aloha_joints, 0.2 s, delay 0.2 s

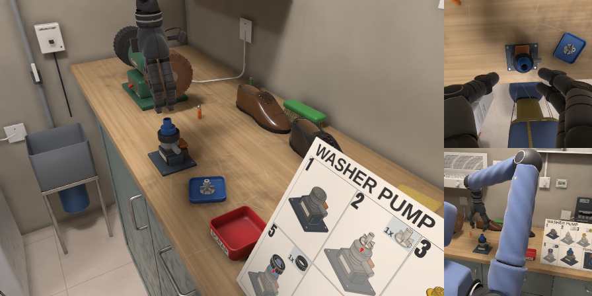R joints 149 6 -123 102 -52 51 -77, 649 101 190, 1 0 -100, -12 -99 0, 70, tips 0 -46 176, 15 46 178, -15 46 178. Torso joints 470. Base. Camera 385 -710 559, 40 74 -53, 87 -49 -2
[2.596, 0.108, -2.147, 1.782, -0.915, 0.898, -1.347, 0.46, 0.000, -0.046, 0.176, 0.015, 0.046, 0.178, -0.015, 0.046, 0.178, 0.470, 0.000, 0.000, 0.000]

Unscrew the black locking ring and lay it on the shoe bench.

[2.572, 0.115, -2.147, 1.803, -0.907, 0.862, -1.334, 0.43, 0.000, -0.044, 0.176, 0.015, 0.044, 0.178, -0.015, 0.044, 0.178, 0.470, 0.000, 0.000, 0.000]
